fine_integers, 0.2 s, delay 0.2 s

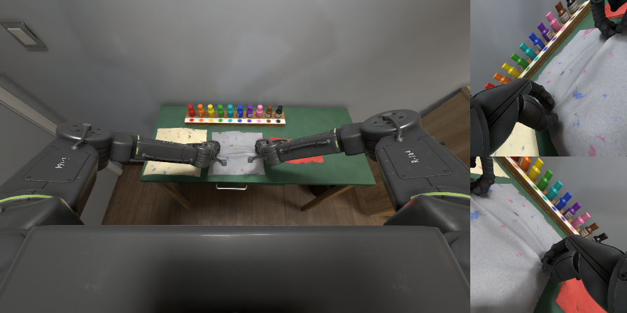R 492 -107 813, 0 0 -100, 99 12 0, 0, tips 14 40 101, 20 49 105, 5 47 104, -8 36 47, -18 35 42. L 486 88 812, 2 0 -100, -99 17 -2, 16, tips 13 -28 103, 19 -56 104, 5 -57 104, -8 -34 54, -18 -33 49. Base. Head 0 62. Camera 117 0 1493, 47 0 -88, 0 -100 0
49160,-10728,81341,-20838,-23455,14,0,1410,3983,10078,1967,4931,10457,457,4729,10354,-848,3572,4656,-1826,3513,4234,48631,8799,81171,-20139,23920,-220,1595,1286,-2795,10267,1949,-5611,10408,520,-5690,10383,-799,-3395,5397,-1811,-3317,4852,0,0,0,16,10818

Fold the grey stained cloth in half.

49218,-10724,81291,-20834,-23450,26,0,1419,4687,9766,1863,4323,10244,450,4331,10167,-894,3519,4710,-1766,3436,4303,48732,8779,81027,-20125,23919,-245,183,1374,-3626,10158,1933,-5076,10398,521,-5219,10349,-801,-3397,5166,-1702,-3303,4666,9,-25,-1,6,10816
